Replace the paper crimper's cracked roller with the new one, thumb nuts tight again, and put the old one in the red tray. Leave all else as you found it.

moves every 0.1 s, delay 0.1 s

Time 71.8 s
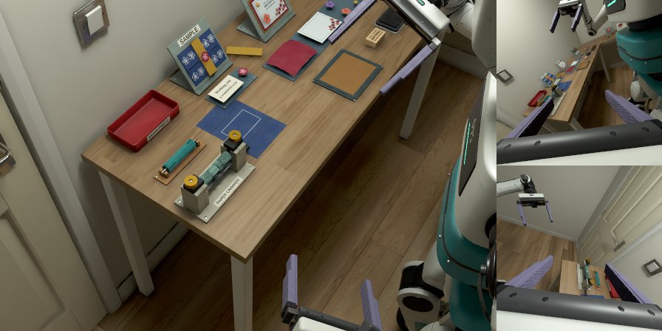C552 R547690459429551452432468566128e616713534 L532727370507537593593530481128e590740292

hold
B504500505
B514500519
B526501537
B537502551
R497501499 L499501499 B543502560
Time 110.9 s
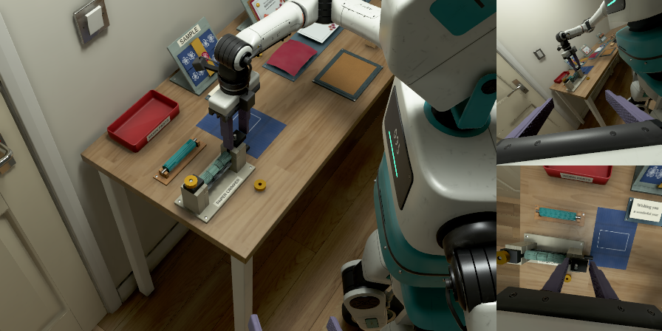C552 R489763476500600500558500582050e541705530 L515727348478537590595530510128e595740291

hold
R500493500
R499484498500503500500
R494476491500517500500
R487473482500530500497
R479483470500535500500e470495476
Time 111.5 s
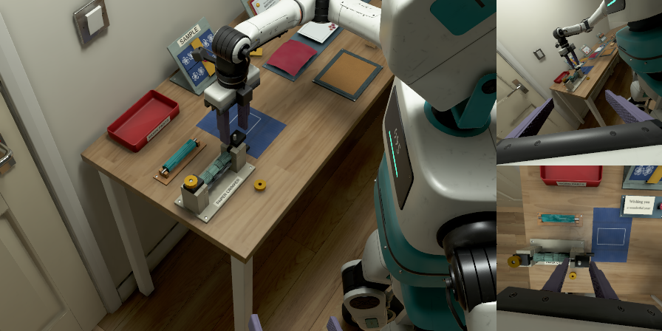C552 R485753471500600499580500560050e536703527 L515727348478537590595530510128e595740291

R473496462501536500500e466492470
R471502459501536500500e466495464
R470502458500535501500e470500462
R471502459500534501500
R473501462500532501500
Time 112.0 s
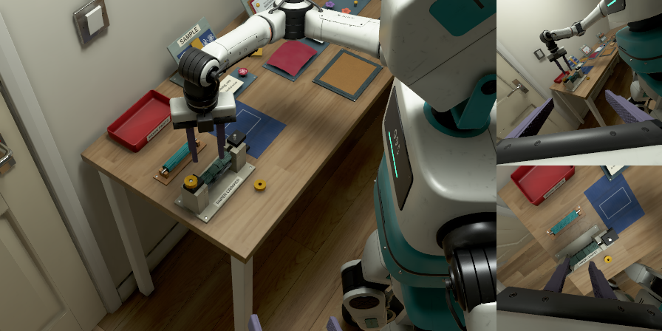C552 R471753450501600500600499504047e517701506 L515727348478537590595530510128e595740291

R480501471500524501500
R487501482500516501500
R493500492499508501500
R498500498499502501500
hold
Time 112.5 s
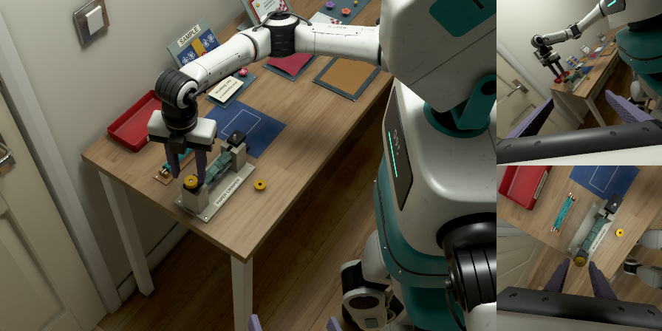C552 R464754441500600500597500477047e513701497 L515727348478537590595530510128e595740291

hold
R501507500500500500497
R501513499
R501515500
R500514500
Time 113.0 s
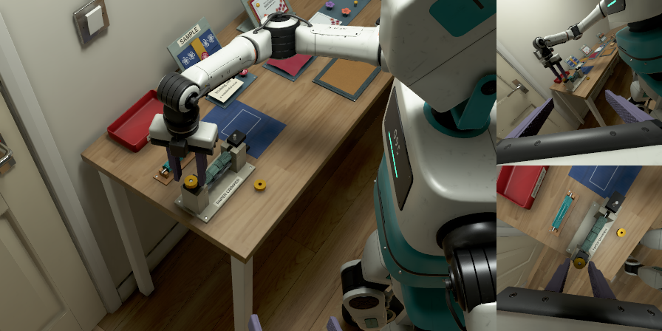C552 R464759441500600500597500477044e513703497 L515727348478537590595530510128e595740291

R500509500
hold
hold
R500500500500500500465
hold
hold
